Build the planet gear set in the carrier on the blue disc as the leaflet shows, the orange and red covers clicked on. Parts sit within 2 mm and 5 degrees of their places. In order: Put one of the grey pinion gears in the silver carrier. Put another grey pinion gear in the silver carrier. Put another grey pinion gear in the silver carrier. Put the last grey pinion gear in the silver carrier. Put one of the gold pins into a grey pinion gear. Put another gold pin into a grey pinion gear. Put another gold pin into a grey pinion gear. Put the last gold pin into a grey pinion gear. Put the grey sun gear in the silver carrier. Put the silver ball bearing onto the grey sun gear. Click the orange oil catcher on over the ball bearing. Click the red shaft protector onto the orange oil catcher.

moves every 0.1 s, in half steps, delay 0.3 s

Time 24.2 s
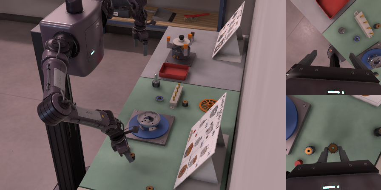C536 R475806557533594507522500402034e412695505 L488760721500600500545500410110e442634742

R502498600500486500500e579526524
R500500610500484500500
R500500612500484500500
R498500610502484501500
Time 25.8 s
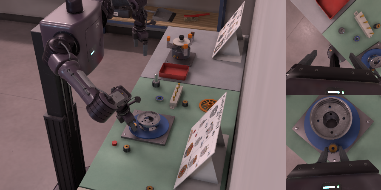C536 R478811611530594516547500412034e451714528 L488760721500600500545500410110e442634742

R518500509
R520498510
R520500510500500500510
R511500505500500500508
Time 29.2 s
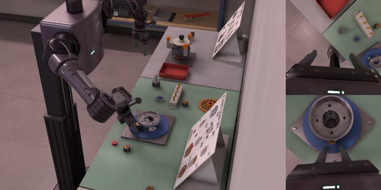C536 R478813612530594516547500412029e452715529 L488760721500600500545500410110e442634742

hold
hold
hold
R507498503
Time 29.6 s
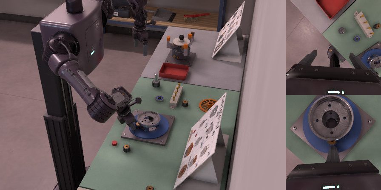C536 R479813612530594516547500412000e452715529 L488760721500600500545500410110e442634742

R516498509
R521500511
R521500513
R510498506
R502498501
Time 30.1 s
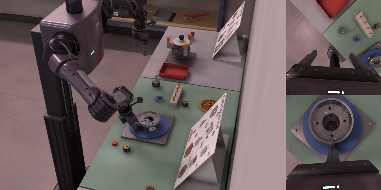C536 R482813613530594516547500412000e453715531 L488760721500600500545500410110e442634742

hold
hold
R486480492
R476460486501500498540
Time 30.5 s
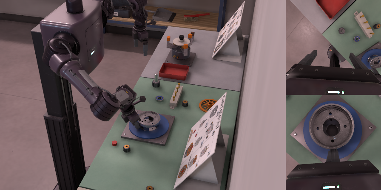C536 R483813614530594516547500412000e454715532 L488760721500600500545500410110e442634742

R476446479501500498540
R483444473500498500540
R496462451499494502540
R507488425499490502540
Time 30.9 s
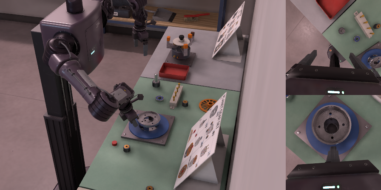C536 R480804611531594517548500412000e452712528 L488760721500600500545500410110e442634742

R513500404500486500540
R516502392500484500537
R518500388501484498500
R518502388500484500500
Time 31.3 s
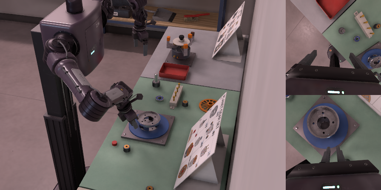C536 R481801597529594518554500416033e442703516 L488760721500600500545500410110e442634742

R517502390500484500500e444466473
R517502390500484500500e453466478
R519500391500484500500
R517502390500484500500
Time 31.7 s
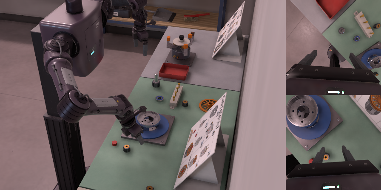C536 R485801572526594522564500423056e427695507 L488760721500600500545500410110e442634742

R518502388500484500500
R517502390500484500500
R519500391500484500500
R517500390500484500500
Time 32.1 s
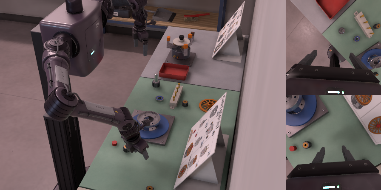C536 R490802548523594525573500431056e419691505 L488760721500600500545500410110e442634742

R516502397500486500500
R515504405498488499500
R512512429498490499500
R505518457
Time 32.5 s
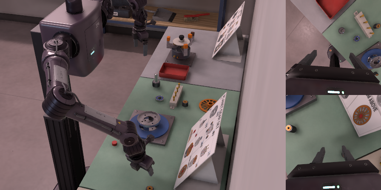C536 R494802524520594528580501441056e420690505 L488760721500600500545500410110e442634742

R501514481
hold
R497498501
hold
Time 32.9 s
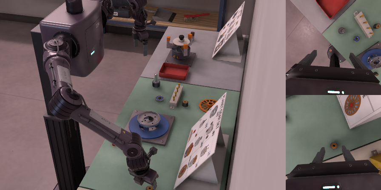C536 R496805512519594529583500444056e424691506 L488760721500600500545500410110e442634742

hold
hold
R499498502
hold
R498498504
